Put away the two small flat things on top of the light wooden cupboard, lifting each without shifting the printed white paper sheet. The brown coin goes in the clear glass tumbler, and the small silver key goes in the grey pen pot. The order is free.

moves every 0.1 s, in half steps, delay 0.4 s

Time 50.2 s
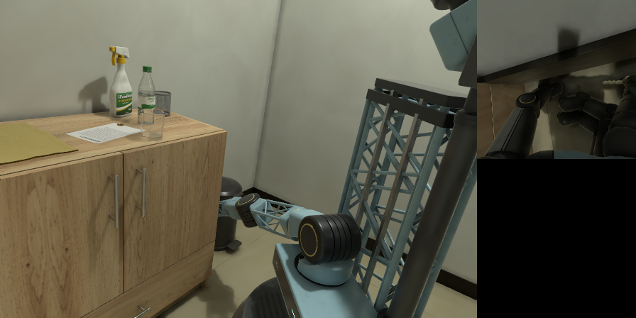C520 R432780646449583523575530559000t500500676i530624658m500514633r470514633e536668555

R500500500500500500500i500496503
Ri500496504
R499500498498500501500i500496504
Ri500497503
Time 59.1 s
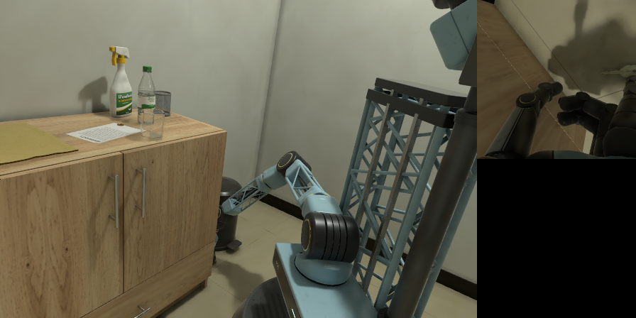C520 R475769601455589490589546508000t500500676i530623658m500514633r470514633e575622573

hold
R502502499
R502508499e506512501
R502510499
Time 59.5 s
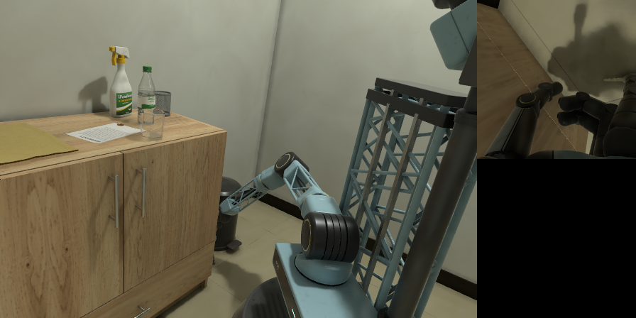C520 R473769602455589491589546509000t500500676i530623658m500514633r470514633e574622572

R502508499
R500506500
R500506500
R499504498
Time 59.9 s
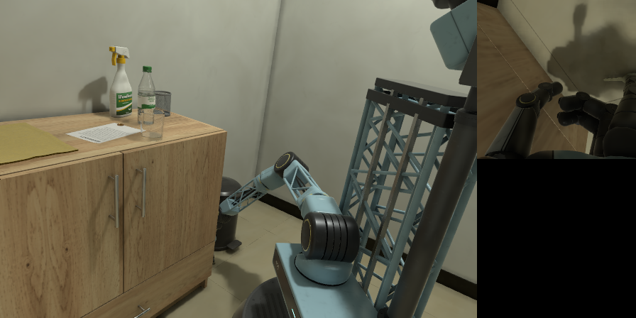C520 R473770602455589491589545509000t500500676i530623658m500514633r470514633e574624572

R500504500
R500506500
R500500500500500500500
hold
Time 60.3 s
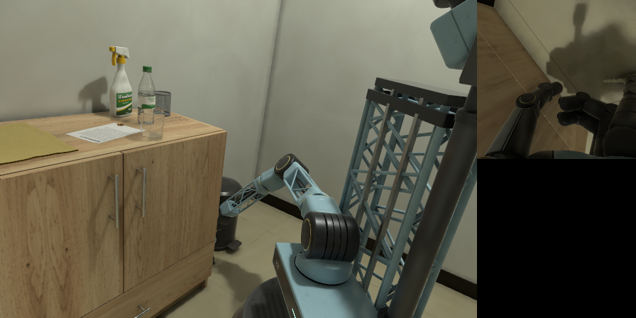C520 R473772602455589492589545509000t500500676i530623658m500514633r470514633e574625572

hold
hold
hold
hold
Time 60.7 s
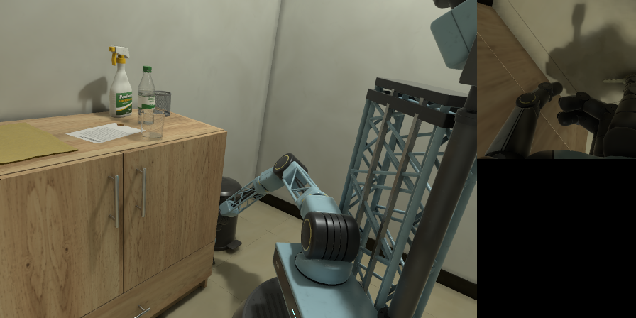C520 R473772602456590492589544509000t500500676i530623658m500514633r470514633e572624572

hold
R502500496499500503500
R506502494499498503500
R509504492
R512504490i500501500
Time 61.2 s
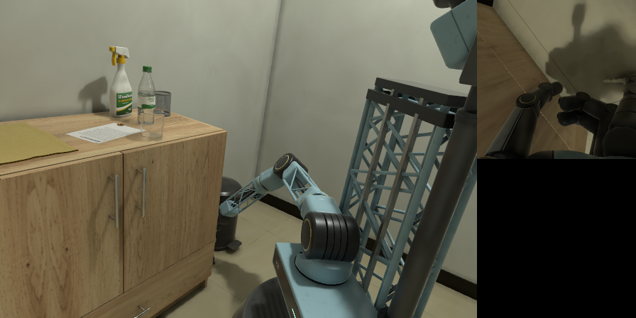C520 R473772602456589492589545509000t500500676i530623658m500514633r470514633e573624572

R517502486
R521504484499500503500
R524504482499498503500i500502498
R526504478i500504496
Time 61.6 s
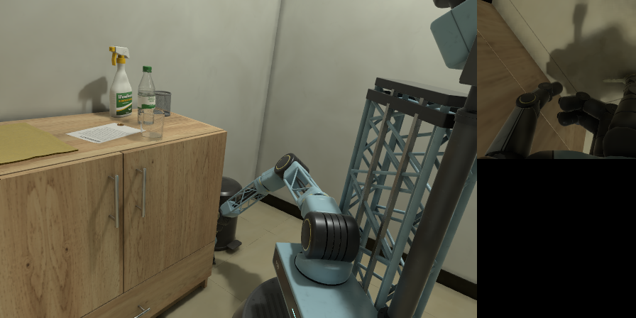C520 R475772601456589492589545510000t500500676i530623658m500514633r470514633e574624572

R526504478497498502500
R525504479i500504496
R525504479i500504496
R526504478i500504496
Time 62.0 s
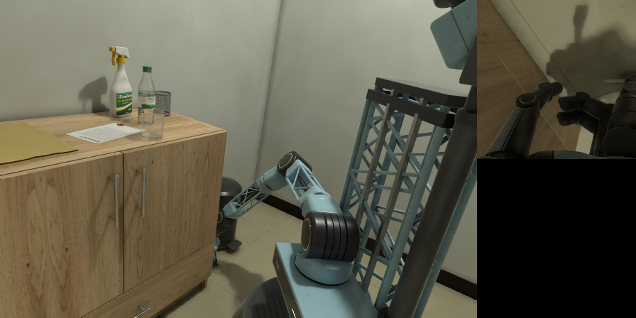C520 R479772598456589492589545512000t500500676i530624658m500514633r470514633e577621573

R527504480498498504500i500504496
R525504479i500504496
R523504480i500504496
R520504482498500501500i500504496
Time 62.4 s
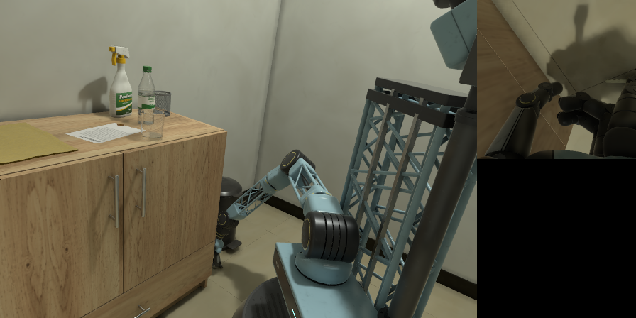C520 R484772593456589491589545513000t500500676i530626656m500514633r470514633e580619573

R517504486
R512502490i500500499
R508502494i500497503
R503502498499498503500i500496504
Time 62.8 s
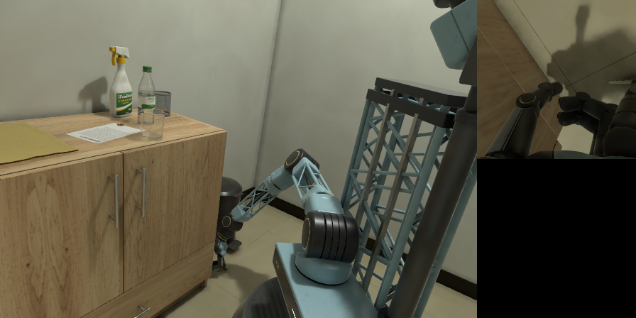C520 R490772589456589490588545514000t500500676i530630651m500514633r470514633e584617573

Ri500499501
hold
R500500500500500500500i500501499
R500494500i500503497
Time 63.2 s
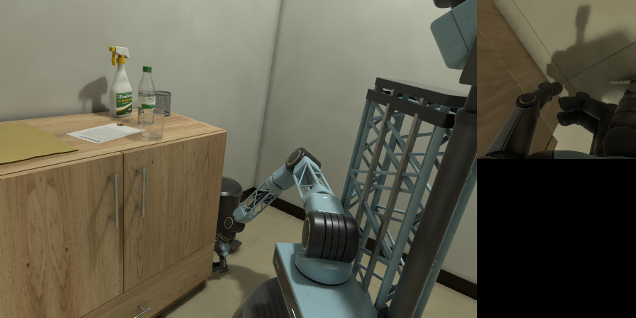C520 R492773588456589490588545514000t500500676i530629652m500514633r470514633e585616572

R500484500498500504500i500504496
R508478502502492503500i500499500e521488498
R517476503510478501500i500496504e508472497
R521476503514470496500i500493506e493466497
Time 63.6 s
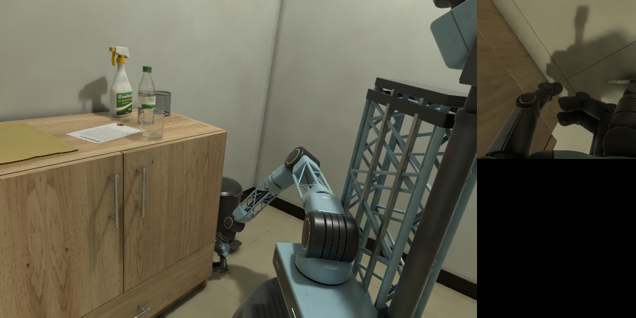C520 R492772587457590491589544515000t500500676i530628654m500514633r470514633e584615572

R528478503516468492500
R532482501516470487500i500497503
R534484501514470486500
R537486502514470486500
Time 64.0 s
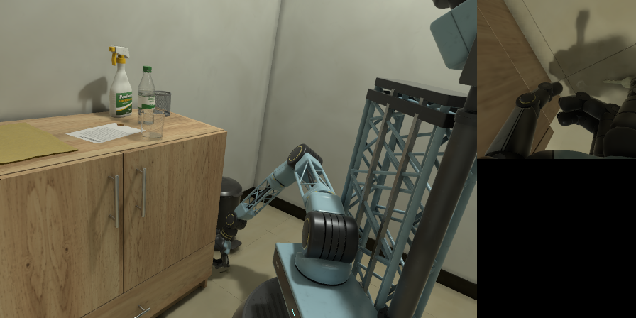C520 R494768588457590490586544525000t500500676i530627654m500514633r470514633e586612572

R542488501513470484500
R545488499512470485500
R549490499511468483500
R555494497509468485500e482468490
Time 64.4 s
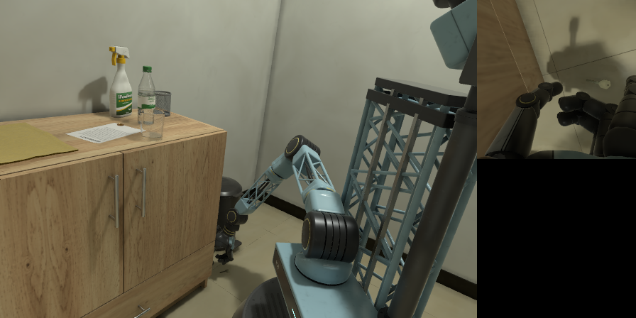C520 R501764588467594492581532549000t500500676i530624658m500514633r470514633e581602571

R555494497510468486500e490472492
R557498496507472488500
R550498496506476491500
R536500496503484493500
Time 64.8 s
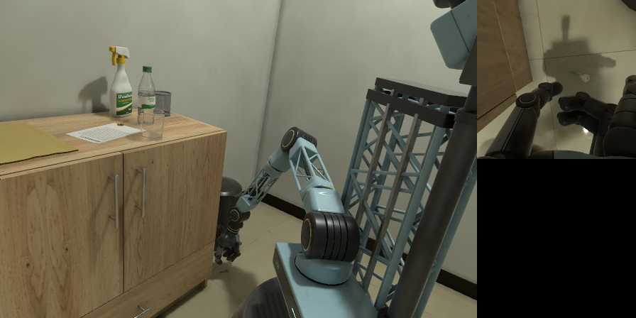C520 R512762588479598495570519569000t500500676i530623658m500514633r470514633e575593569

R513498498
hold
R500500500500500500500
hold
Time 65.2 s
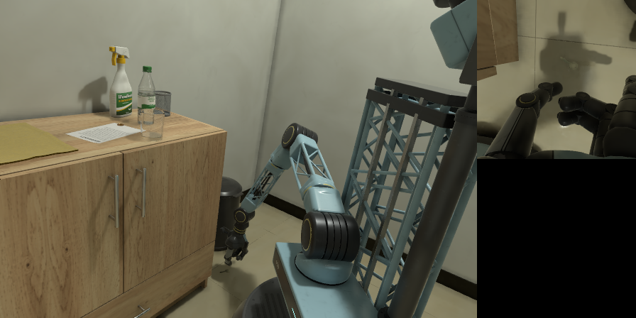C520 R523762587487599497556510582000t500500676i530623658m500514633r470514633e575588567

hold
Rt500493503m500502508r500504509
Rt500467509m500516530r500528534
Rt500444509i500501499m500547544r500568541
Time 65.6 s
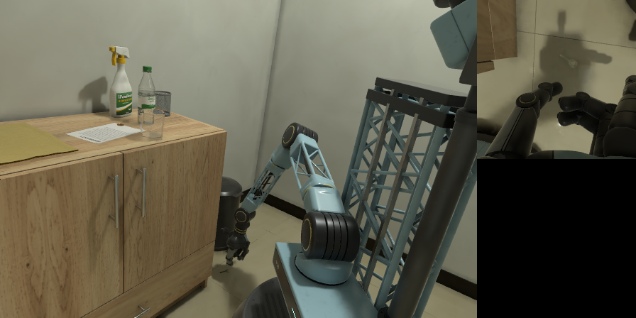C520 R524762587487599496554510583000t500500676i530623658m500514633r470514633e575588567

Rt500426500m500566533r500596515
Rt500437492m500556512r500575493
Rt500458490r500539484
Rt500479492m500511498
Rt500491496r500508493
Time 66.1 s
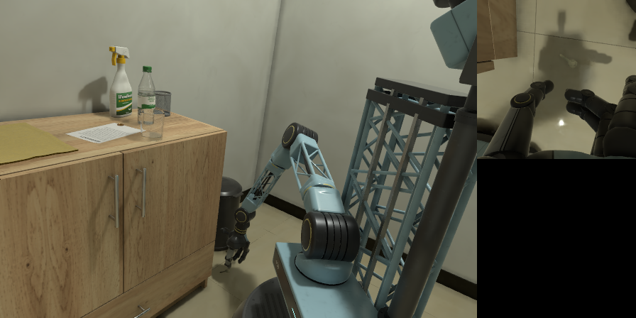C520 R524762587487599496554510583037t500473685i530623658m500533666r470544669e575588567

Rt500497498m500499500
R499500503502490499500t500502499m500495500r500504497
R501502509503478498500t500506500m500492500
R500502512505470497500t500508500m500491500
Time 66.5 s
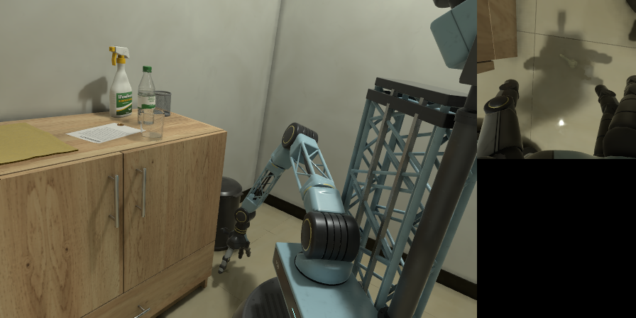C520 R524762587487599496554510583152t500411678i530624657m500589678r470619662e575588567

R499504510505468497500t500510500m500490500
R497504509505468497500t500510500m500490500e504508502
R498506508505468497500t500508499m500490499
R498506508505468497500t500506499m500490499
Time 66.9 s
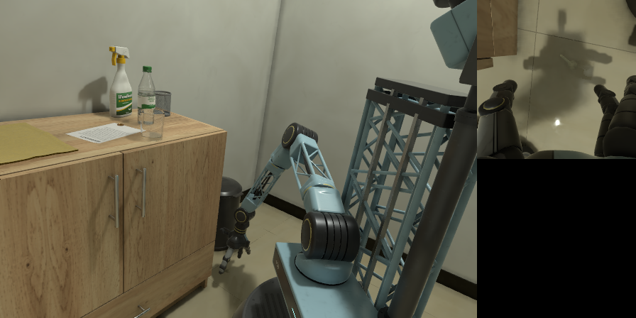C520 R524762588488599497548509587149t500412676i530624657m500584678r470625656e575588567

R498506508503468498500t500506500m500490500
R498506508502468496500t500507500m500490500
R498506508504470495500t500508500m500489500
R497508507505468497500t500509500m500488500e499510503
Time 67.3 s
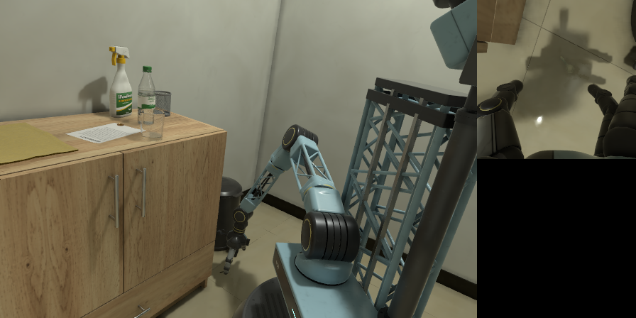C520 R524763590491600498526504597124t500424676i530624657m500571678r470625657e576590568

R498510508503468498500t500509500m500488500
R498512508502468496500t500509500m500489495
R497512509502468496500t500509500m500489490
R495514511502470496500t500509500m500489486
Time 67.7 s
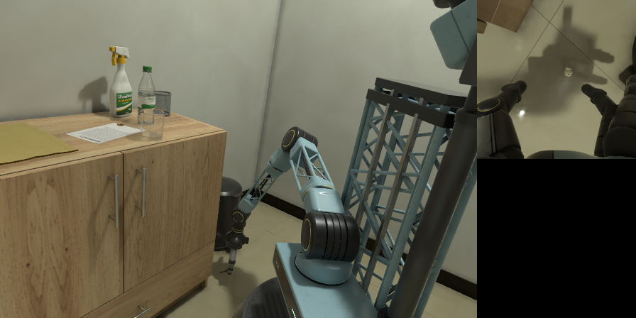C520 R524764592494600499502502600104t500431676i530624657m500558678r470625657e576593569

R496516512502470496500t500509500m500490488
R493522514502472496500t500509498m500491492e496528505
R493530519502480496500t500510493m500491497e494536506
R492532517502488499500t500511488e494538506
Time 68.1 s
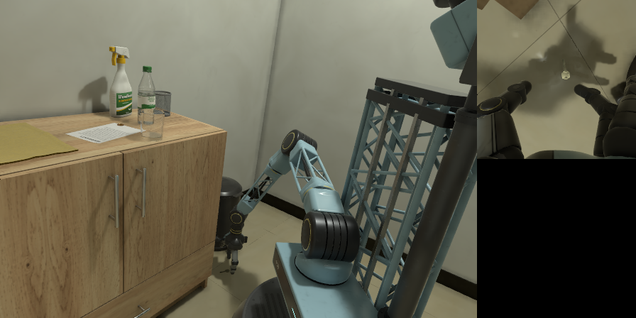C520 R523767594497600500477500597078t500441676i530624657m500542673r470625657e577597570

R492526517t500511485m500494500e493530504
R497518509t500510488m500494500e492520503
R498508504t500509493e496506501
Rt500507498e496504501
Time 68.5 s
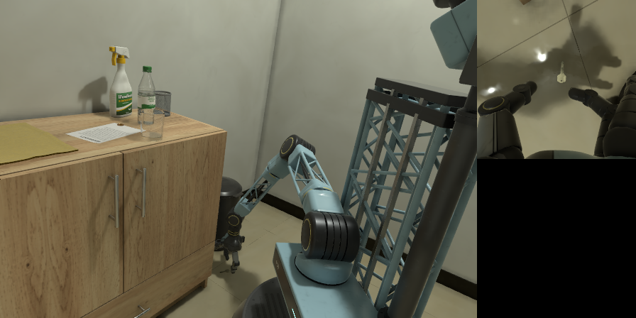C520 R522773597500600500458499591051t500454672i530624657m500528660r470625657e576605571

Rt500506500
Rt500505501
Rt500506500
R500504500t500505500
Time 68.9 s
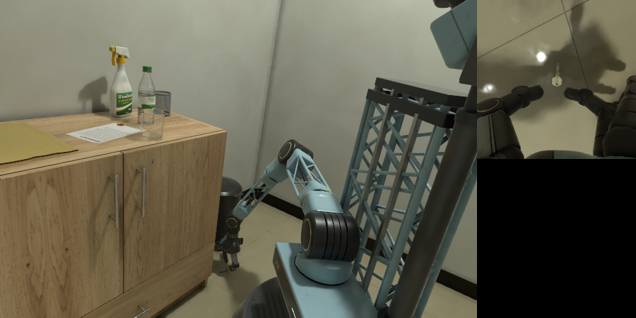C520 R521776599499600501457499590033t500466658i530624657m500523660r470625657e575608572

R500512500t500501499m500497499
R500518500499502498500t500499500m500499500
R501518502t500499500
R499516503502502499500t500502500m500501500
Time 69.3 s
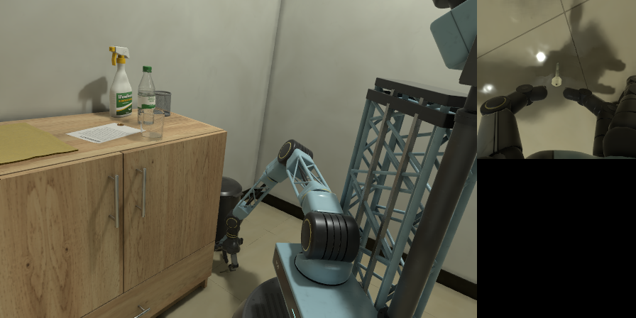C520 R521776599499600501457499590026t500473658i530624657m500522660r470625657e575608571

R501514502
R500510500e501512502
Re508508502
hold
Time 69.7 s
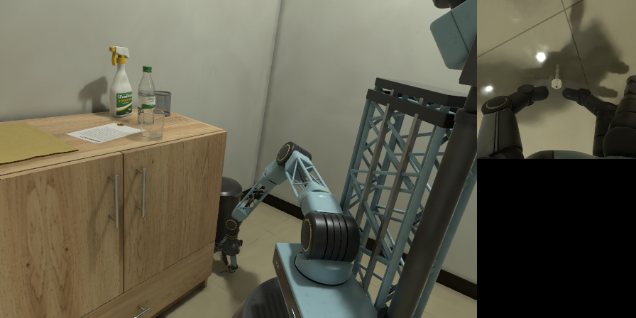C520 R521779599500600500458500591023t500474658i530624657m500520660r470625657e574611572

hold
hold
R500504500
R501508502
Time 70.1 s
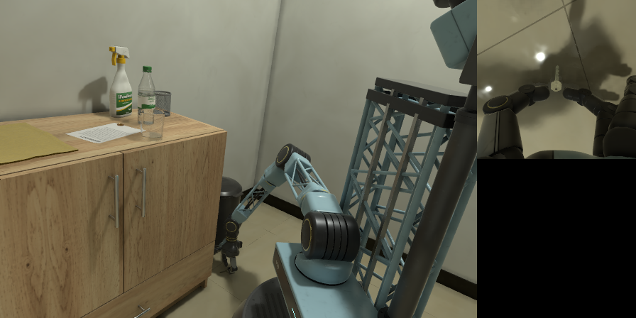C520 R521782599500600501458499591022t500476658i530624657m500521660r470625657e574613572

R501510502
R501510502498500501500
R500512500
R500512500
R499508498
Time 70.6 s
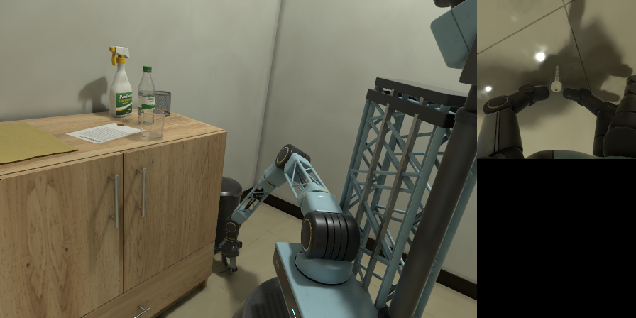C520 R521783600500600501458499591022t500476658i530624657m500521660r470625657e573614572

R500504500
R500502500
R500502500
R500502500
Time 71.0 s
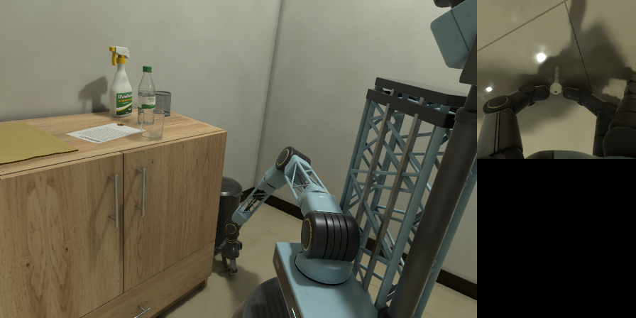C520 R521785600500600500458500591022t500476658i530624657m500521660r470625657e574616572

R501502502
R501502502
R500500500
hold
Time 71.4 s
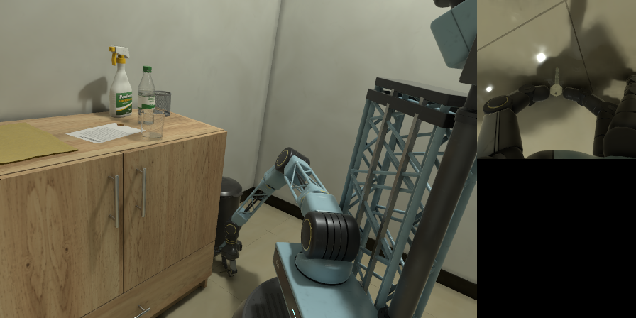C520 R521786600500600500458500591022t500476658i530624657m500521660r470625657e574617572

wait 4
R500498500t500501501
hold
hold
hold
Rt500503499m500497500
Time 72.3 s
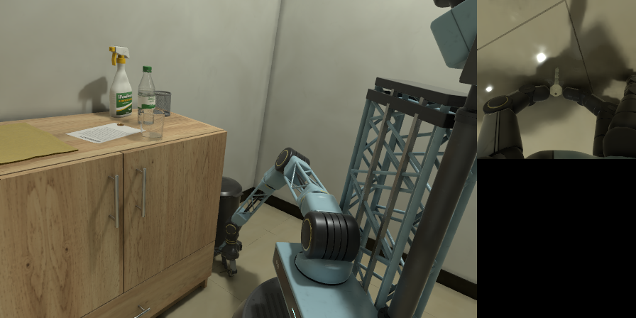C520 R521786600500600500458500591021t500476658i530624657m500521660r470625657e574617572

Rt500505499m500495500
Rt500505500
Rm500496500
Rt500499499m500498499
Ri500497503r500498502
R500496500i500495504r500497503
